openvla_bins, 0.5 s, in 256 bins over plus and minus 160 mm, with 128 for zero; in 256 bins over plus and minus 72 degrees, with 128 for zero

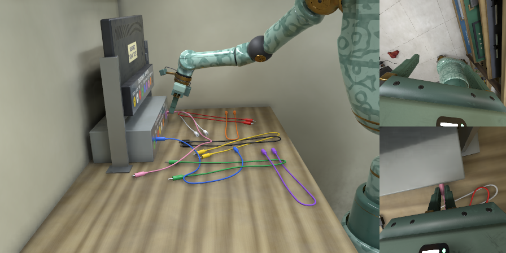R -72 -68 1515, -32 89 31, 4 -31 95, 11. L 521 149 583, 5 95 31, -77 -16 62, 110. Base. Camera 1230, -5 -95 -31

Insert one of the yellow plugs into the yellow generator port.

132 124 124 128 128 128 54 128 128 128 128 128 128 255 128 128 128
